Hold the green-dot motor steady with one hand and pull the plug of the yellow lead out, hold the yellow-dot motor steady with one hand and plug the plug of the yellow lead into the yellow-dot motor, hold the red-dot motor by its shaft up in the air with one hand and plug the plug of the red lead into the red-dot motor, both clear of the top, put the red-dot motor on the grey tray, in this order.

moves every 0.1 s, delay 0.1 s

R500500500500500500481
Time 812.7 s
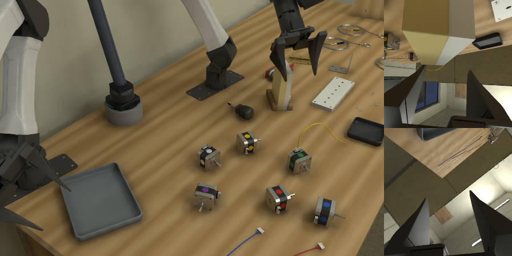C537 R441631368584542466552455572075 L569631481523564427597489521075

R503499499499498501500 L500498499
R509498498497495503500 L501494498501500501500
R522498503496487505500 L502488496501499501500
R538498510495478507500 L503480494
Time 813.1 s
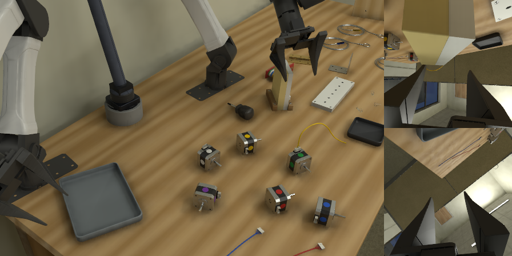C537 R442632369585542468551455574056 L569631481523564427597489521075

R556498518493468509500 L504473490501498503500
R572497524491461510500 L504469486501496507500
R583497528488458511500 L504473480502491519500
R589496530486458510500 L503483474502484534500
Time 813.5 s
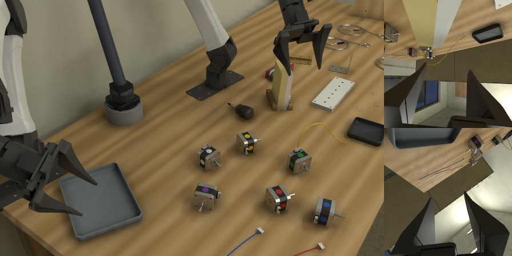C537 R457632376588547494527460587056 L571624478522564426597490521075

R592496529485462509500 L500493466503478548500
R594495529485466507500 L497502460503472560500
R595495531484471505500 L494507457506467567500
R596496534484475503500 L492509455509463569500
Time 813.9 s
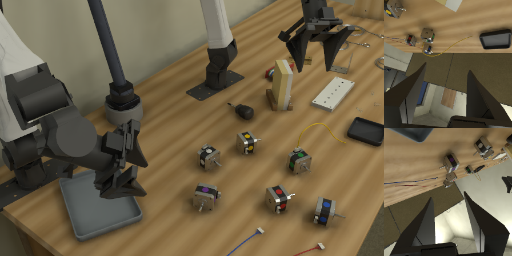C537 R481631388580554525492469595056 L574621469510570429592521534075

R596496536484479502500 L492508454512460570500
R597497537484482501500 L492507454516458569480
R595499537485485501500 L493506454520457568500
R591502538486488502500 L494506455524456566500
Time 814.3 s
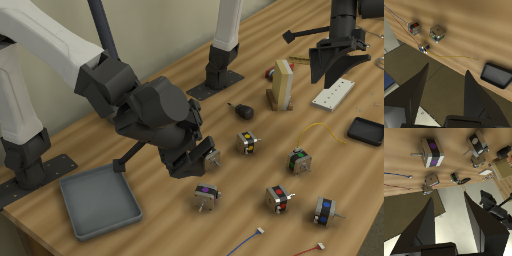C537 R506630400571560537469480593056 L575625458490576436555558560056

R588505539487491502500 L494506455528455565500
R586506541487493502500 L493506455532455563500
R582510541488495502500 L490508456534456561500
R576515541489496502500 L486512455536458557500
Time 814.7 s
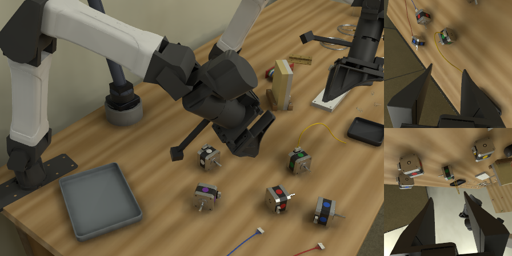C537 R531629412567563539457491590056 L576628446471579446500557582055

R561522534491498502500 L477513459530464546500
R541530523493500502500 L469512463522473532500
R523532512 L466509470513482520500
R511528504497503503500 L470507477
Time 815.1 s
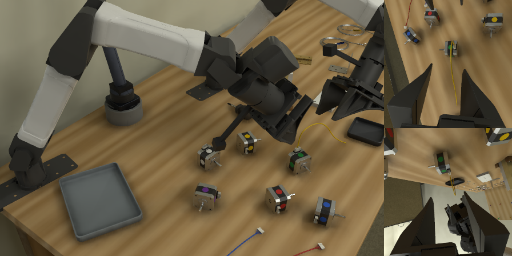C537 R548633422567565537452499588056 L572632436455577455459527587055

R508519500 L479504484
R508510499
hold
hold
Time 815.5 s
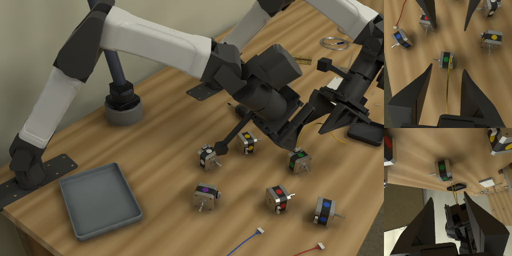C537 R550637422566567535454499589056 L565636432452576457452517586055

hold
hold
R503509501
hold
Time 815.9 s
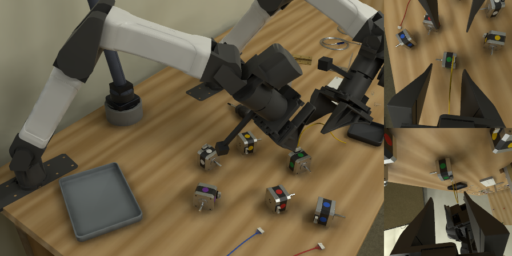C537 R550636422567566534454500589056 L566636431453577456451519585055

L496491498498499500490
R503512500 L495498499499500501500
R503516499 L494508500503500504477
R505523502500499501500 L490513500505500506500
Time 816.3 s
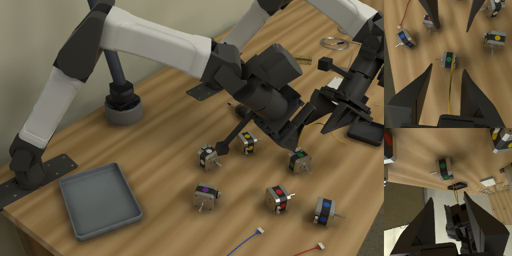C537 R550636422567566534454500589056 L566636431453577456451519585055

R507531506500497500500 L486516499507500510468
R510543510501496501500 L482518496509499512500
R512553512501495501500 L480520494511499515500
R513557513501494501500 L479520492512499515500
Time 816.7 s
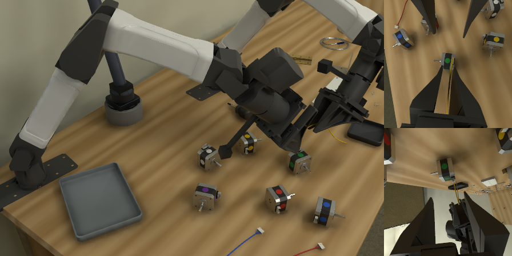C537 R552639422568565534454501589056 L564638431450576459450514586019

R513555514 L480519492512498515500
R512549514 L482518492510498513500
R510541513501496499500 L484520491
R509533510501498499500 L486520492
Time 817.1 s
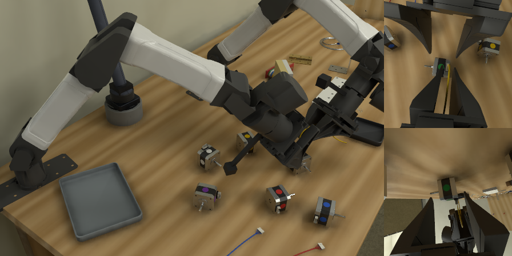C537 R555652424566566537452500588056 L559644430443574466449500586019

R507527505500500499500 L488518493
R505522503499501500500 L490517494
L493514495501499503500
hold
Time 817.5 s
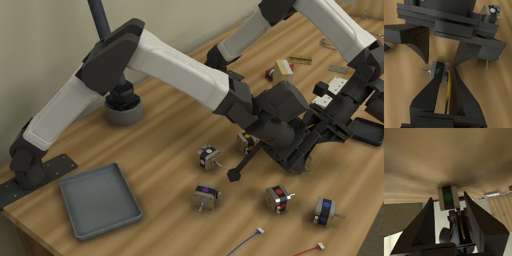C537 R557656425567565537451501587056 L557647429441574467449497586019

hold
hold
R498517503500500502460
R498517503500500503460
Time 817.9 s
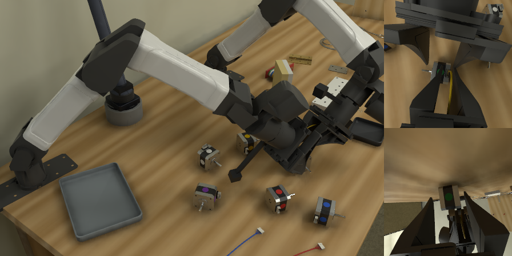C537 R558656425567564536452502588056 L557647428442574467449498586019

R498517503500500503460
R498517503500500503466
hold
hold
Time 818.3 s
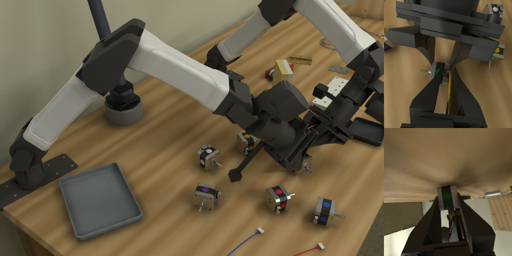C537 R558656425568564536452502588034 L557647428442574467449498586019

L496505499503499502500
L498504499504498500500
L498504499505498500500
hold
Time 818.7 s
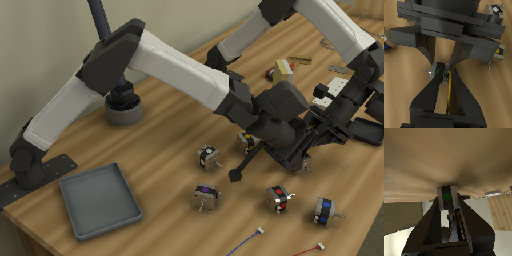C537 R558656425568564536452501588034 L557647428442574467448497585019

L498504500
hold
hold
L499501500501500500496
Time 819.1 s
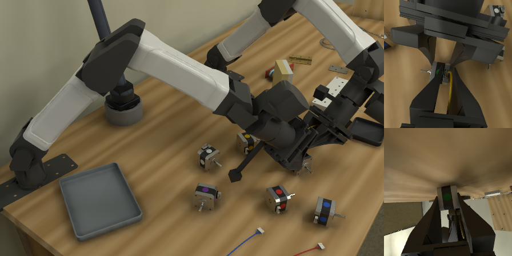C537 R558656425568564536452502588034 L557647428442575467447496585019

L500500500500500500481
hold
hold
L500500500
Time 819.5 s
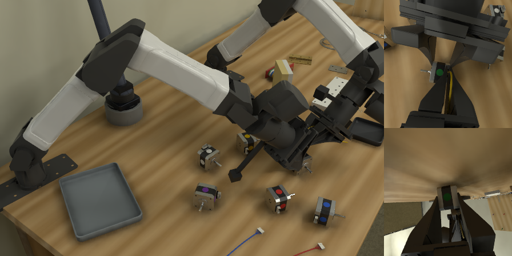C537 R558656425568564536452501588034 L557647428442575467447496585004

hold
hold
R475542497498502515500 L501484498497499500500
R452566492497504527500 L502470496494498500500
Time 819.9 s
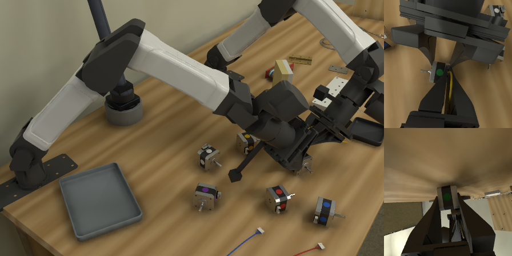C537 R558656425568564536452502587034 L557647428442575467447496585004

R429588488496505538500 L503459495491497501500
R407608485495505549500 L503450494489496502500
R392619485494506555500 L503442492487495503500
R380627486494506560500 L503434492485495504500
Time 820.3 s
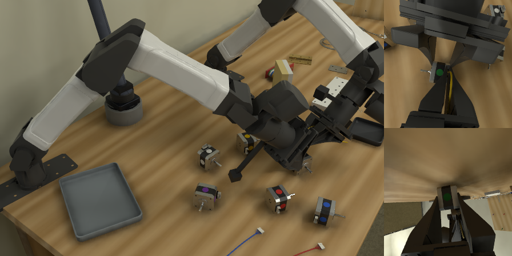C537 R557656424567565535452501588034 L558647428442574467446496584004

R379627486493506561500 L503433492484494504500
R383623486494506559500 L503435492
R405606488495505549500 L502445493487496503500
R428588490496504539500 L501457494490497502500
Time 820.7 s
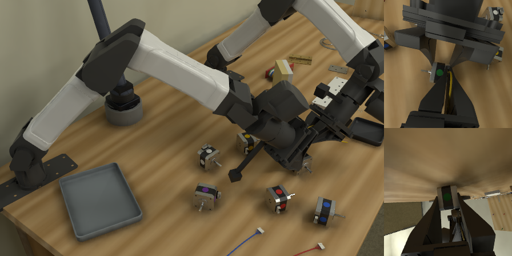C537 R557657424566566535452501588034 L558643428442573464445497584004

R432584491497504536500 L499479496
R433584491
hold
hold
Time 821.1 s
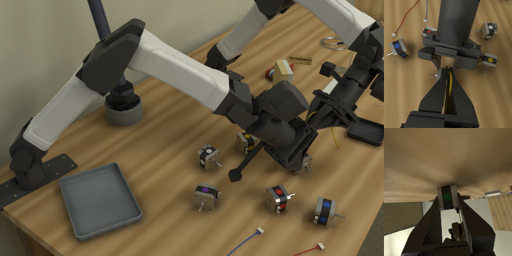C537 R557657424567566535452501588034 L559635427443570458444504583004

R500500500500500500500 L500500500500500500500
hold
hold
hold
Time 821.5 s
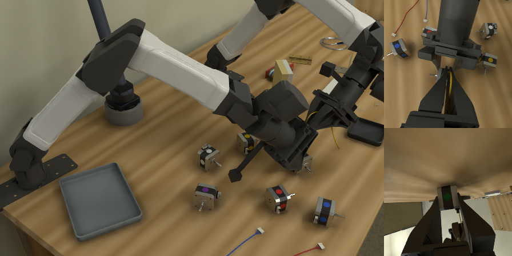C537 R558656424568565536452501588034 L559635427443570458444504583004

hold
R497505499499500502515
hold
hold
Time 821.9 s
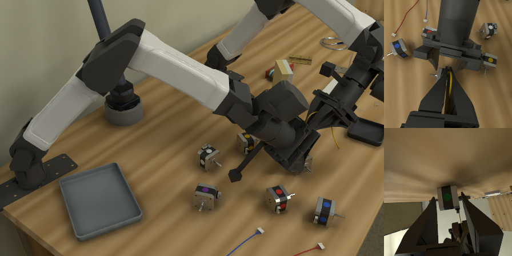C537 R558655424568564536452502588049 L559635427443570458444504583004

hold
R497503497 L501500501
R497490494499501501500 L506500505
R497476491499502499500 L512499510498501500500
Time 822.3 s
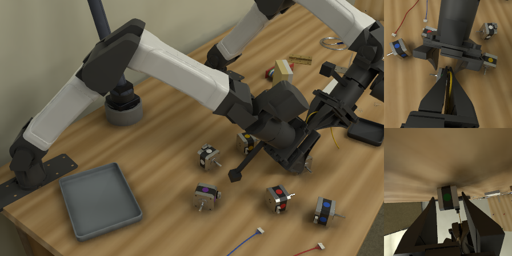C537 R558655424568564536452501588049 L559635427443570458444504583004

R496465491499501498500 L514498516493508494500
R496457492 L516497521485517487500
R496451494499502497500 L515493521474529475500
R497450498500505498500 L510492521463541464500
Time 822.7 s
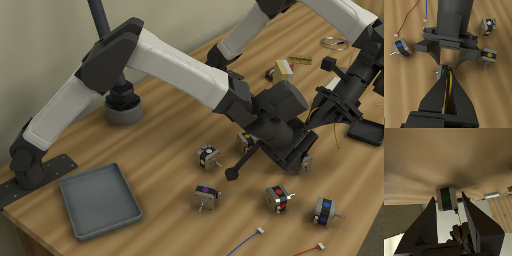C537 R556654424566566536452500588049 L562633430444570456447511584004

R496454501500510501500 L501496520456550459500
R493461504502515506511 L493500520452556458500
R487470509504523512500 L493501520449560456500
R481477515505531517500 L493501520447562456500
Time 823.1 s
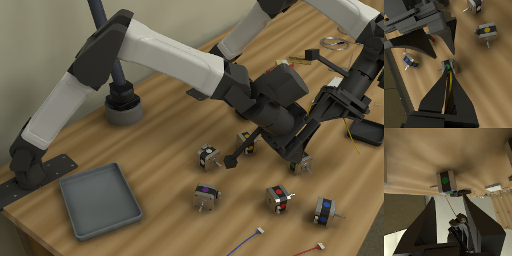C537 R555646423567567532457499590060 L562634434447571454487547587004

R474491523506539522500 L492502522448563458500
R469503527505546526500 L491503522449565459500
R464505529503554526500 L492505522449566461500
R461505528501561524500 L495507522450566461500
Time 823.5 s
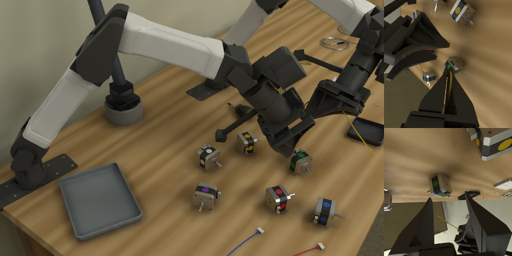C537 R550645429562576519483490598060 L561635440447570453544571556004

R459505528497568519500 L497510523452566463500
R456507528492572515500 L499512524455565464500
R453509527487573508500 L501512524458562467500
R452509525482572500500 L502510522460559470500
